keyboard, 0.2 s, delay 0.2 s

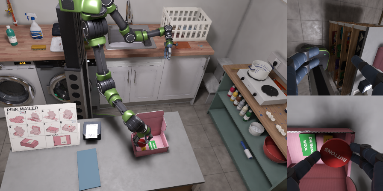R 109 1234 812, -1 100 0, -94 -1 -33, 53, tips 0 -35 145, 12 35 147, -12 35 147. L 314 1104 1600, 2 90 -44, 14 -44 -89, 60, tips 0 40 146, 12 -38 147, -12 -38 147. Base. Camera 1354, 7 70 71, 100 -9 0

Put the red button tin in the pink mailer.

R> d25 f6 w13 q7 x15 L> x1
